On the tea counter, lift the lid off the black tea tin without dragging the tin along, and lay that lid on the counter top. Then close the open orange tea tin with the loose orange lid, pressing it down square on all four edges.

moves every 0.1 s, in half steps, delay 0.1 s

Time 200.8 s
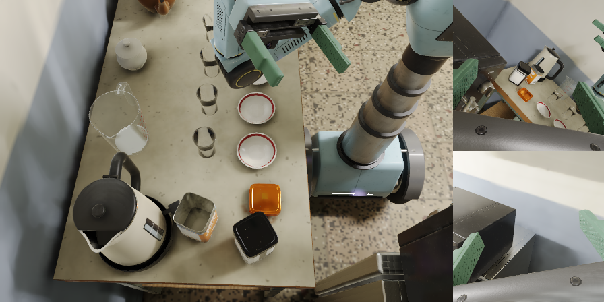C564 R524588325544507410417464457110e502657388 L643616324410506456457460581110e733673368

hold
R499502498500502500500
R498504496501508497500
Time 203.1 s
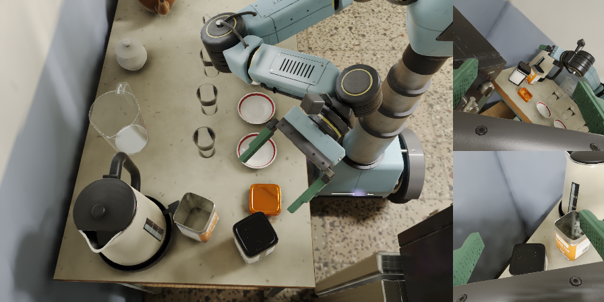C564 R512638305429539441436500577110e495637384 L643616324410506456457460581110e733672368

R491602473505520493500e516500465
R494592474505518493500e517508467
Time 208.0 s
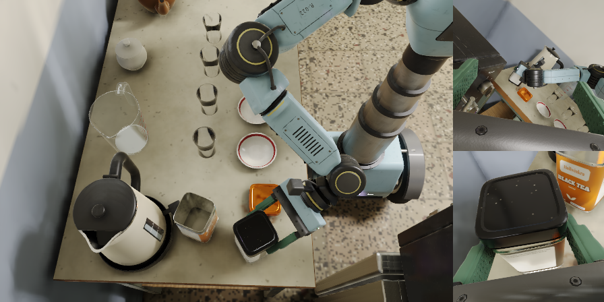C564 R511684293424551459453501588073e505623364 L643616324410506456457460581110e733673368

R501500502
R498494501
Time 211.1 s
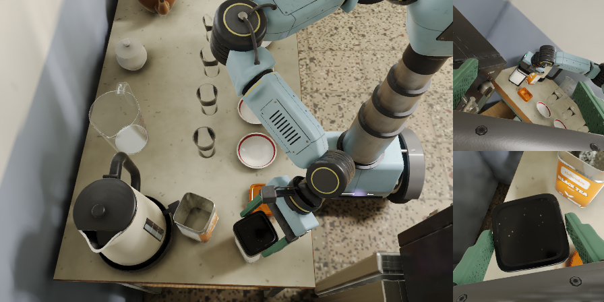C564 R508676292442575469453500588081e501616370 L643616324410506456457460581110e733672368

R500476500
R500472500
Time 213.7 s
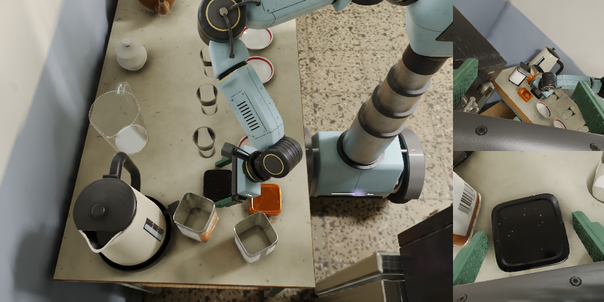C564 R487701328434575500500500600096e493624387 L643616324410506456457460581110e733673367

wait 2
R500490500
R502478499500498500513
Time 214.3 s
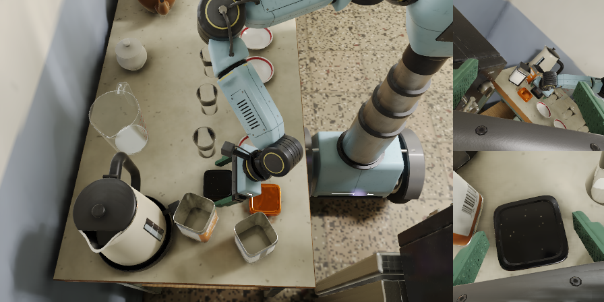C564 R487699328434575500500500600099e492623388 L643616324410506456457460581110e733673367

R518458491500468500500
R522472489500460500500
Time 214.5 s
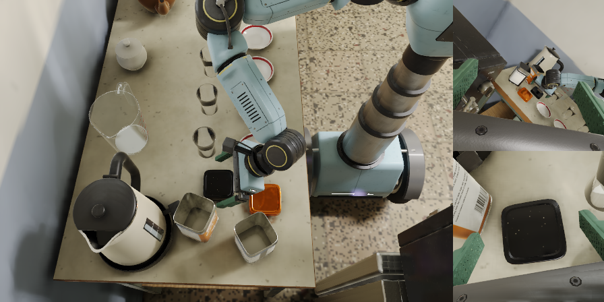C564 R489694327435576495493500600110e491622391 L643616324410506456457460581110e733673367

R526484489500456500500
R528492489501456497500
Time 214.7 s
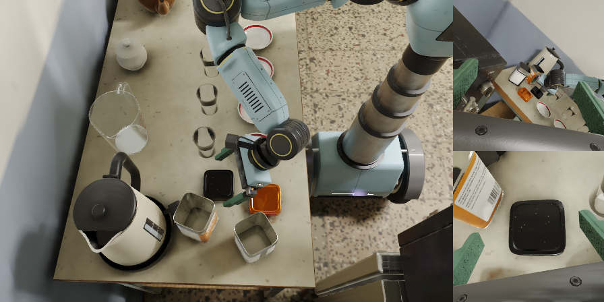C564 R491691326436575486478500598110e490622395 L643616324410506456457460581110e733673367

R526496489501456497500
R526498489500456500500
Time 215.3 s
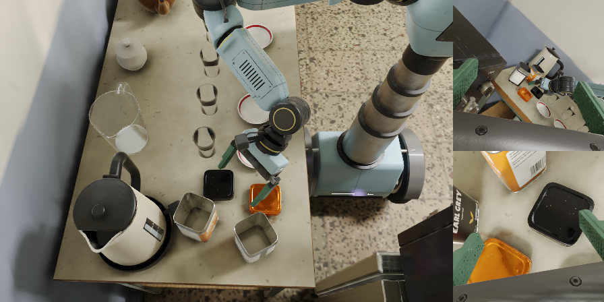C564 R500689323451576458434499575110e488623406 L643616324410506456457460581110e733673367

R530498492501456497500
R530496492500456500500
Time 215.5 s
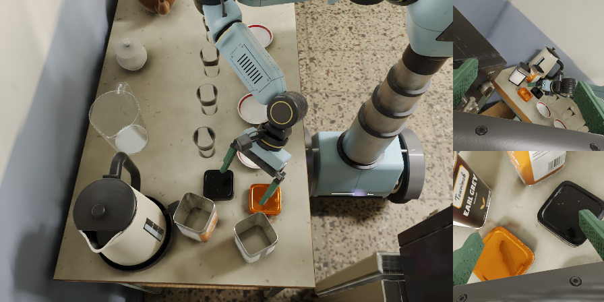C564 R503689322459576450423499563110e488623410 L643616324410506456457460581110e733673367

R532496493500456500500
R530498494499458498500
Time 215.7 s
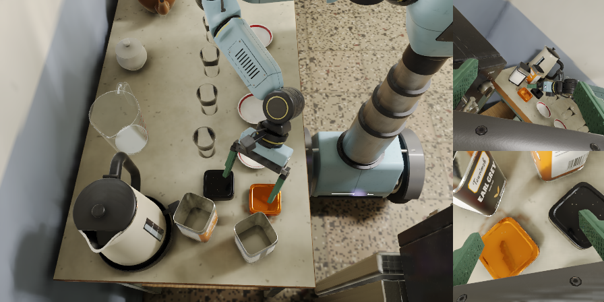C564 R506688321467577444413499550110e488623414 L643616324410506456457460581110e733673367

R530498494499458498500
R530498494499458498500e503506525
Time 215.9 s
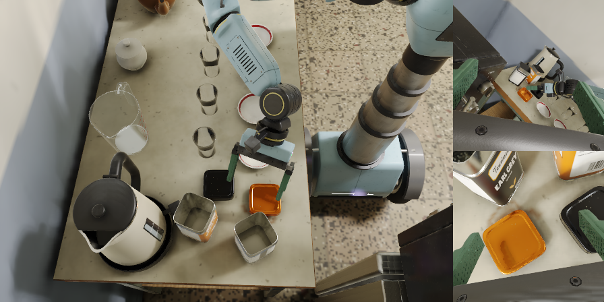C564 R509688320477577440406499535110e488623417 L643616324410506456457460581110e733673367

R526496494500462500500
R522496496500468500500
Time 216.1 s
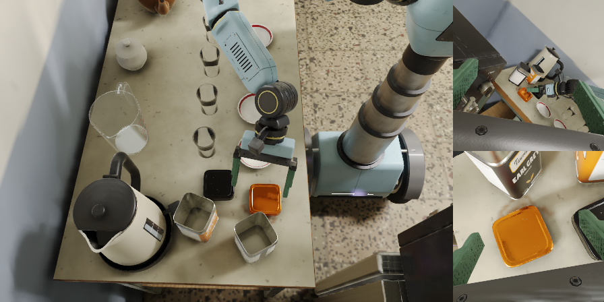C564 R513688320487577437402500520110e488624419 L643616324410506456457460581110e733673368

R515500499502476499500
R509500500500486500500
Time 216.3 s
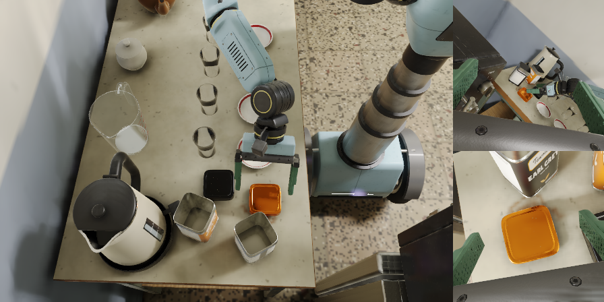C564 R514688319493577436401499510110e488624420 L643616324410506456457460581110e733673368

R504500498500494500500
R502500499
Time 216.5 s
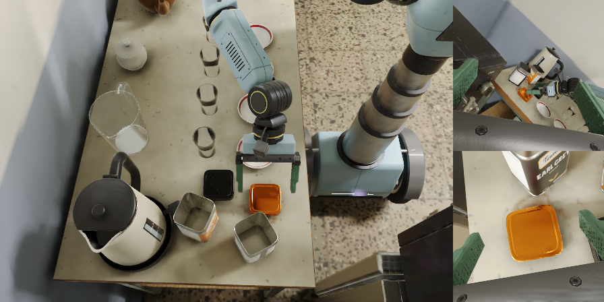C564 R516688319498577436400500502110e488624421 L643616324410506456457460581110e733673368

hold
hold
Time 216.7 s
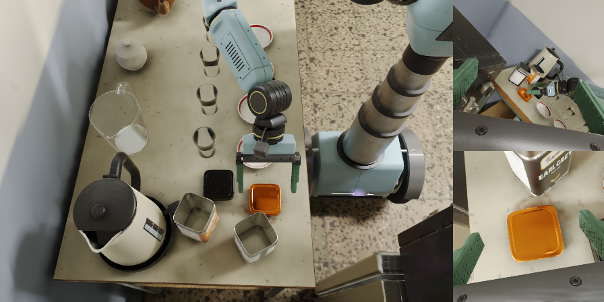C564 R516688319499577436400500501110e488624421 L643616324410506456457460581110e733673368

R498508496
R497518495500500500493
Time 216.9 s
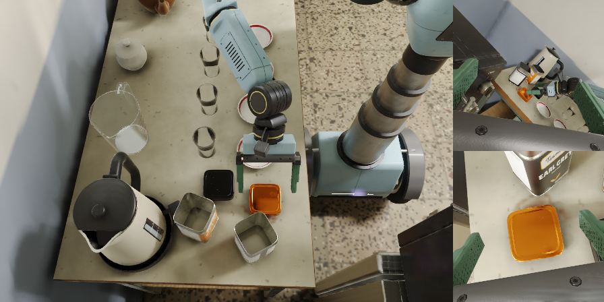C564 R516688319499577436400500501110e488624421 L643616324410506456457460581110e733673368

R497532490
R497542490500502500490
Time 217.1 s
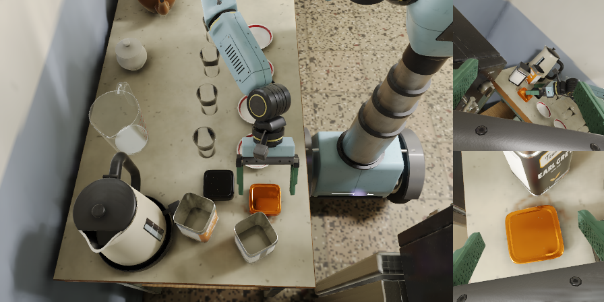C564 R516690318499577436400500501102e488624419 L643616324410506456457460581110e733673368

R499542494
R499536498
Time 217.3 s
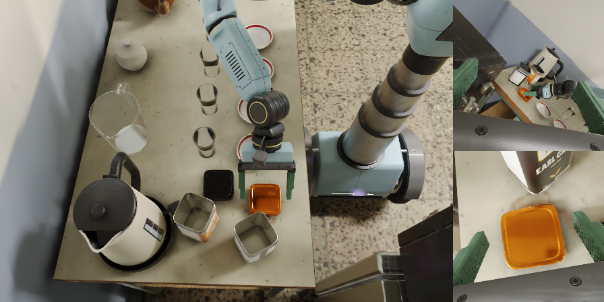C564 R516695317499577436400500502097e488624416 L643616324410506456457460581110e733673368

R500528500
R501522502
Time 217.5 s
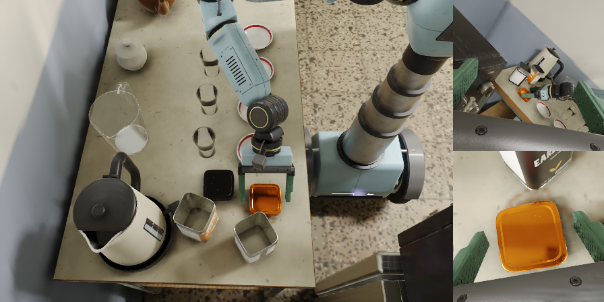C564 R516698317499577436400500502097e488624414 L643616324410506456457460581110e733673368

hold
R500502500
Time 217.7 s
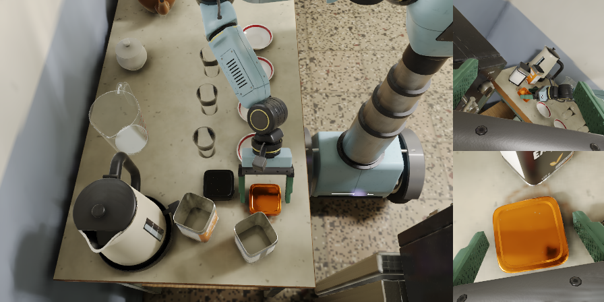C564 R516701317499577436400500502097e488624413 L643616324410506456457460581110e733673368

hold
R500500500500500500460
R500500500500500500460
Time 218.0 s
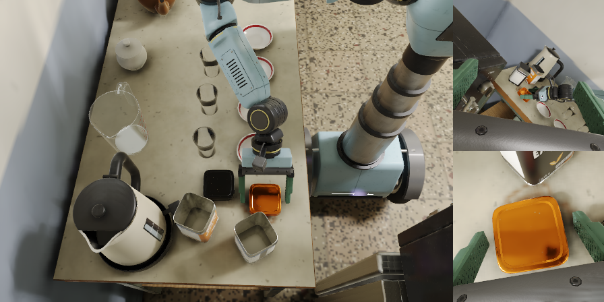C564 R516701317499577436400500502097e488624413 L643616324410506456457460581110e733673368

R500500500500500500460
R500502500500500500460
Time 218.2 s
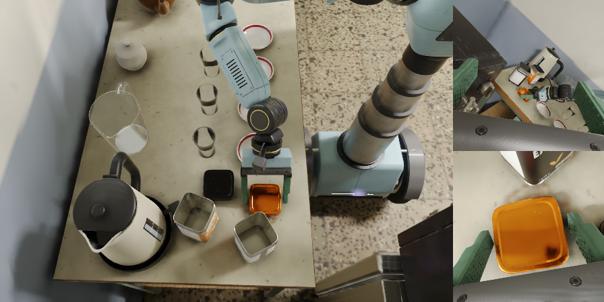C564 R516701317499577436400500502081e488624413 L643616324410506456457460581110e733673368

R500500500500500500490
R500500500500500500490
R500500500500500500490
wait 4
R500492500
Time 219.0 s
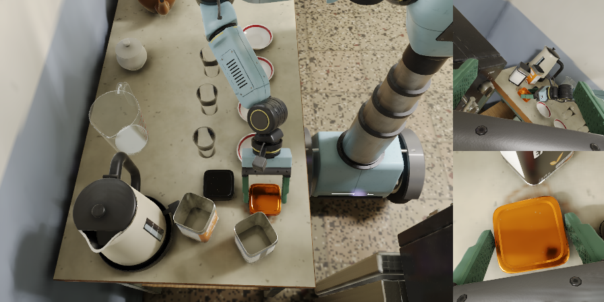C564 R516701317499577436400500502080e488624413 L643616324410506456457460581110e733673368

R500480500
R499458498
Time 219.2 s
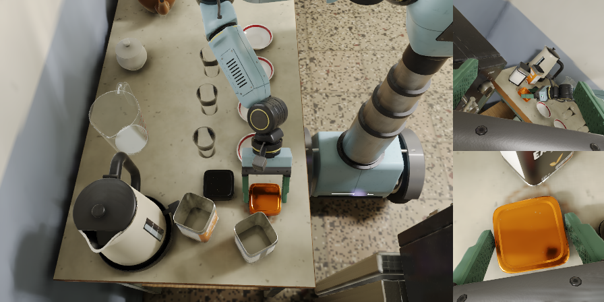C564 R516700317499577436400500502080e488624413 L643616324410506456457460581110e733673368

R499440498
R500420500
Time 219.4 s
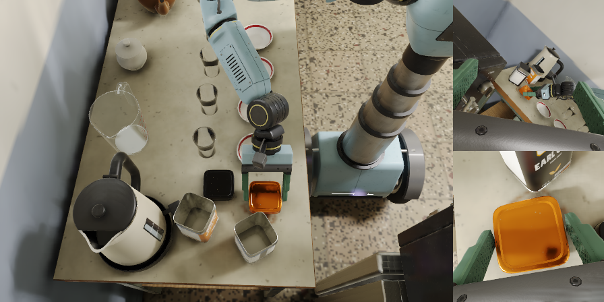C564 R516694317499577436400500502080e488624415 L643616324410506456457460581110e733673368

R499408498
R498404496e503504523
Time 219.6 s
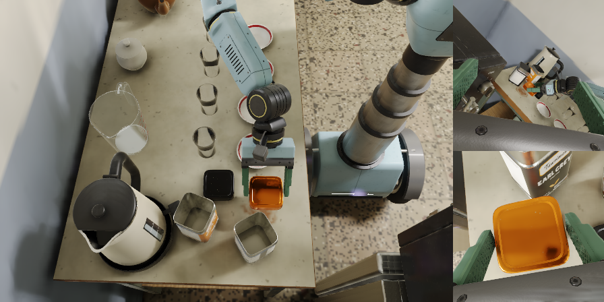C564 R516685317499577436400500502080e488623418 L643616324410506456457460581110e733673368

R493404495500502500500
R468416489500510500500
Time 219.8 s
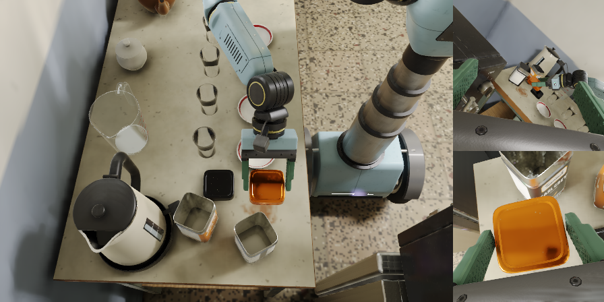C564 R516677317499577436400500502080e488623421 L643616324410506456457460581110e733673368

R440436483500520500500
R417464476500526500500
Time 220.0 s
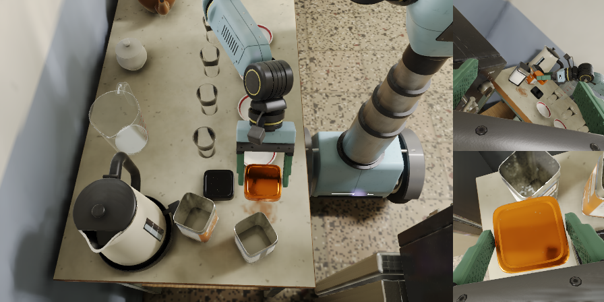C564 R513668316497577437400500505080e489623422 L643616324410506456457460581110e733673367

R404486473500530500500
R398500474500532500500
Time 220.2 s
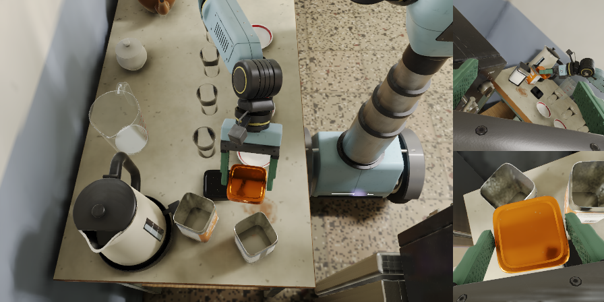C564 R502663313489577438401500517080e488623421 L643616324410506456457460581110e733673367

R404506476498532501500
R424522482499526503500
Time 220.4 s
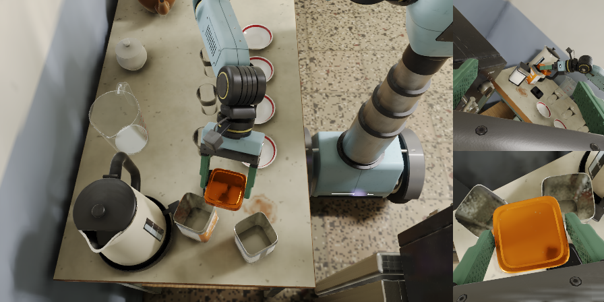C564 R491663310482577439404501529080e488622419 L643616324410506456457460581110e733673367

R449536487501518502500
R474534493
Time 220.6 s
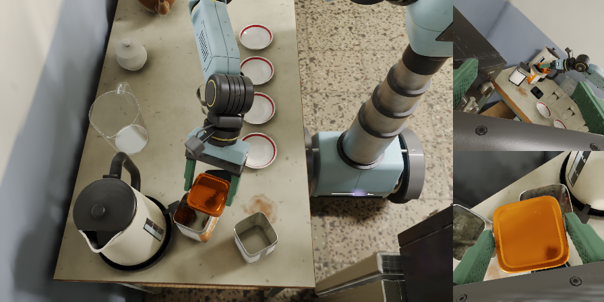C564 R485665309478577440407500536080e488622416 L643616324410506456457460581110e733673367

R490526498
hold
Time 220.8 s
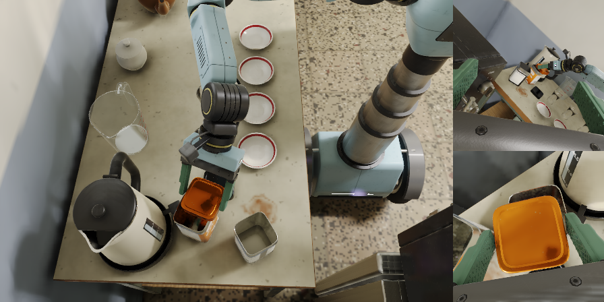C564 R481669308475577442408500539080e488622415 L643616324410506456457460581110e733673367

R501504502
hold
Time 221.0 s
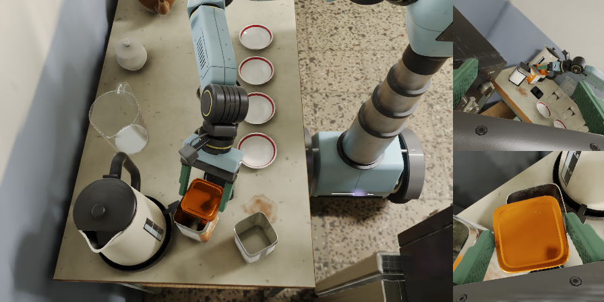C564 R481670308475577441408500539080e488622415 L643616324410506456457460581110e733673367

hold
R492502493
R483502484
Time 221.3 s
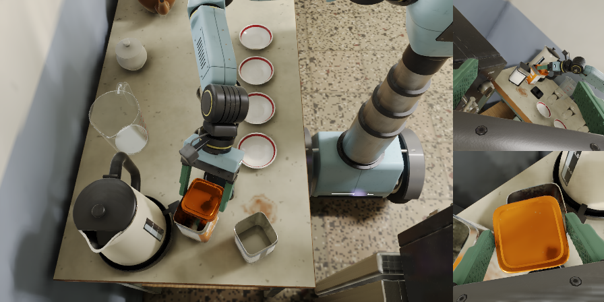C564 R481670308475577442408500539080e488622415 L643616324410506456457460581110e733673367

R477502476
R476502474498498501500
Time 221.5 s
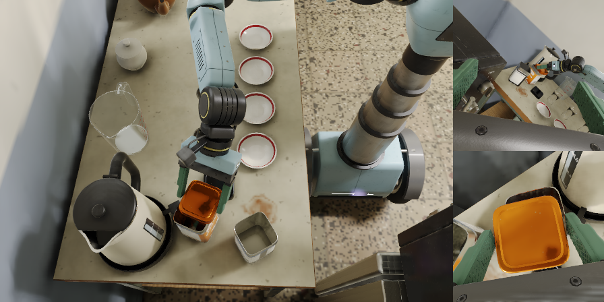C564 R479671306475577442408500539080e488622413 L643616324410506456457460581110e733673367

R483506484
R493510495
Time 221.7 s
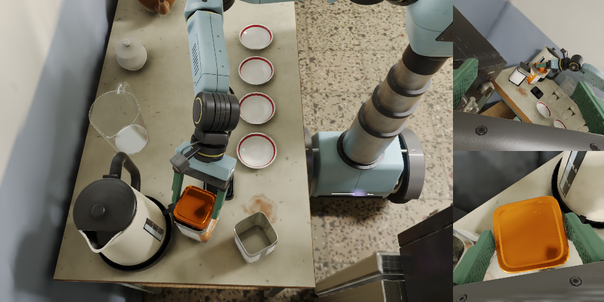C564 R477671303476577441408500538080e488621411 L643616324410506456457460581110e733673367

R499510498
R500510500
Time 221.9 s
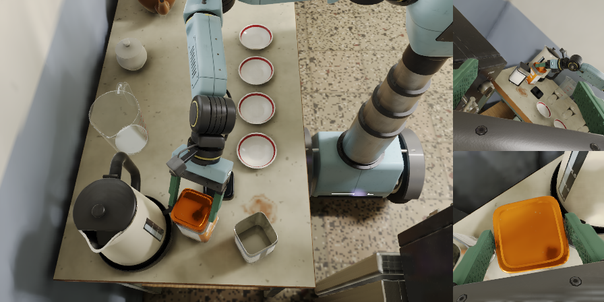C564 R476672303476577441408500538080e488621410 L643616324410506456457460581110e733673367

R500506500
hold
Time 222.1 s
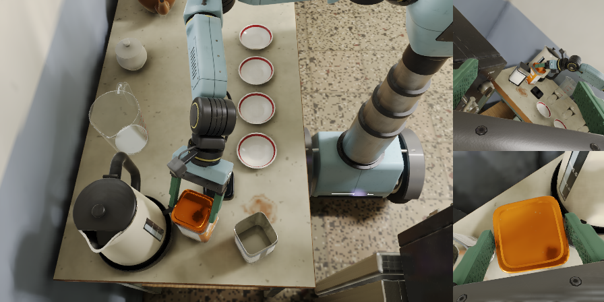C564 R476673303476577441408500538080e488621410 L643616324410506456457460581110e733673367

hold
R500506500
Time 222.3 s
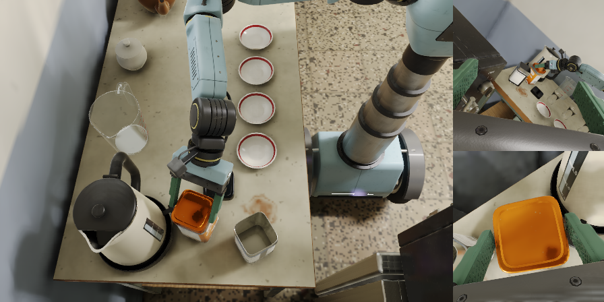C564 R476673303476577441408500538080e488621410 L643616324410506456457460581110e733673367

R500514500
R500516500
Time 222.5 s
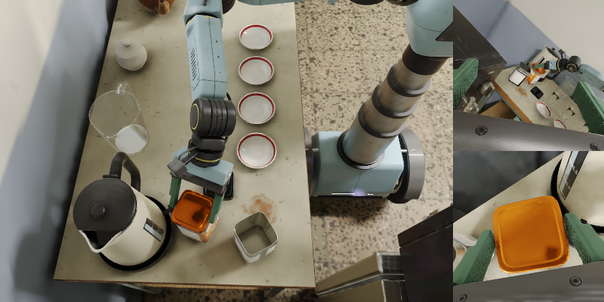C564 R476674303476577441408500538080e488621410 L643616324410506456457460581110e733673367

R500514500
R500514500
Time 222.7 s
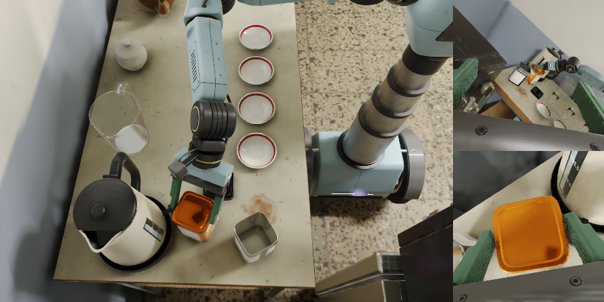C564 R476676302476577441408500538080e488621410 L643616324410506456457460581110e733673367

R501522502
R499528503
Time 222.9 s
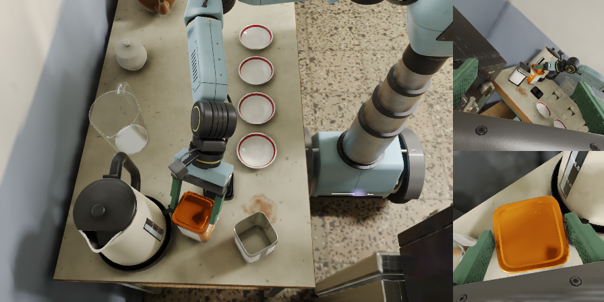C564 R476676302476576440408500538080e488621410 L644615325410506456457460581110e733673367

R499534503504500498500
hold
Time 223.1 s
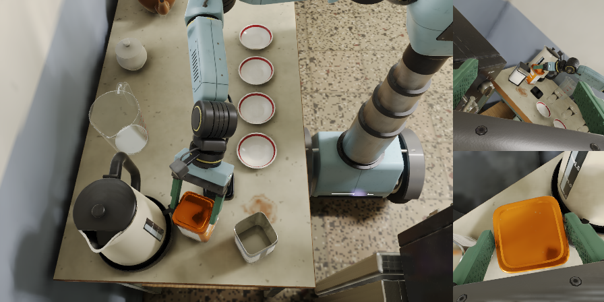C564 R476676302475575439408500538081e488622410 L644615325410506456457460581110e733673368

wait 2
R500518500
R500506500505500497514
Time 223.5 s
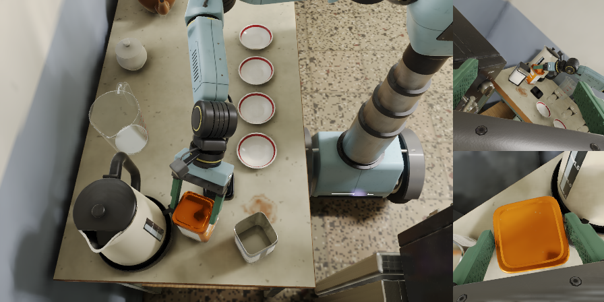C564 R476676302475575439408500538080e488622410 L644616325410506456457460581110e733673368

R500504500
R500498500
